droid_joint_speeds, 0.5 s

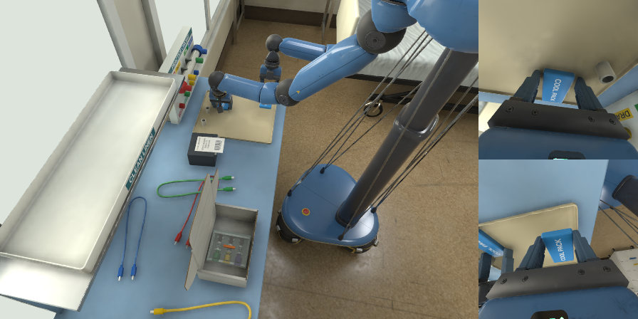R joints -26 22 74 20 -96 -90, 484 65 911, -16 30 -94, -88 -47 0, 55. L joints 9 29 54 19 -76 -72, 630 229 862, 17 -29 -94, 86 51 0, 68. Torso joints 786. Base. Camera -78 983 1860, 36 -45 -81, -78 -63 1

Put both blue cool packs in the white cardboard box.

[0.00, 0.00, 0.00, 0.00, 0.00, 0.00, 0.47, 0.00, 0.01, -0.02, 0.00, 0.01, 0.00, 0.47, 0.000, 0.000, 0.000, 0.000]
